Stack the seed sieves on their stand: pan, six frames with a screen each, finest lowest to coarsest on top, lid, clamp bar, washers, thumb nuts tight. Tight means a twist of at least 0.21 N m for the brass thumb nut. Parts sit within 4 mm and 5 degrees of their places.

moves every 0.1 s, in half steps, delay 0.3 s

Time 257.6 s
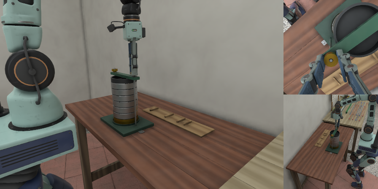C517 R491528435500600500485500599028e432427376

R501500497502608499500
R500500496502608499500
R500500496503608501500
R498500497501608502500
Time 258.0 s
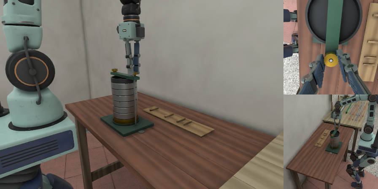C517 R491528435500600500563500578028e432427377

R497500495500608500500
R497500495500606500500
R497500495500608500500
R495500496501608502500
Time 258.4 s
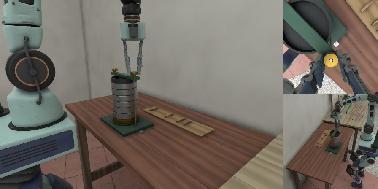C517 R491528435500600500600500506028e432427377

R495500496501608502500
R493500497501608502500
R493500497501606502500
R493500497502608503500
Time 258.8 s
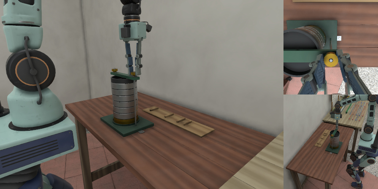C517 R491528435501600500573500432028e432427376

R492500498502606503500
R493500500501608502500
R493500500503608501500
R493500500503608501500
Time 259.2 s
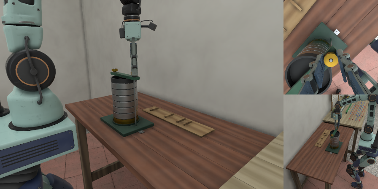C517 R492528435501600500499500400028e432427377

R494500501503608501500
R494500501503608501500
R494500501503606501500
R495500503503606501500
